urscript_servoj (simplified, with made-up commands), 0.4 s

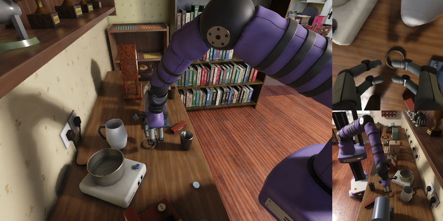R joints -44 60 -27 87 50 41 1, 565 287 52, 2 16 -99, 98 -18 0, 18, tips 18 -18 130, 18 16 130, -18 16 130, -18 -16 130. Torso joints 538. Camera 55 498 575, 72 -40 -56, -49 -87 -1
servoj([-0.7635, 1.0511, -0.4701, 1.5149, 0.8681, 0.7161, 0.0181])
rq_move(218)
set_thumb([0.018, -0.018, 0.130])
set_index([0.018, 0.016, 0.130])
set_middle([-0.018, 0.016, 0.130])
set_ring([-0.018, -0.016, 0.130])
set_torso([0.538])

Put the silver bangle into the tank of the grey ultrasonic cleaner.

servoj([-0.8533, 1.1341, -0.5687, 1.4313, 0.7641, 0.8000, 0.1814])
set_thumb([0.018, -0.017, 0.131])
set_index([0.018, 0.017, 0.130])
set_middle([-0.018, 0.018, 0.131])
set_ring([-0.018, -0.018, 0.131])
